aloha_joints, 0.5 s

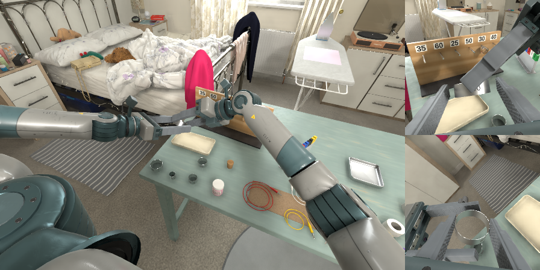R joints 63 -19 -61 62 -98 58 16, 519 452 198, -18 83 -53, 65 -30 -69, 59. L joints 84 101 -111 131 -9 -13 -85, 511 455 189, 88 -31 -37, -27 -95 15, 84. Torso joints 687. Camera 108 67 641, 60 43 -67, 59 -81 1
[1.464, 1.769, -1.938, 2.292, -0.158, -0.222, -1.480, 0.66, 1.096, -0.335, -1.072, 1.087, -1.702, 1.020, 0.275, 0.46, 0.687]

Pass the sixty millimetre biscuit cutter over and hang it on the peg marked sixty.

[1.471, 1.766, -1.945, 2.291, -0.163, -0.225, -1.475, 0.41, 1.096, -0.335, -1.072, 1.086, -1.701, 1.020, 0.274, 0.40, 0.687]
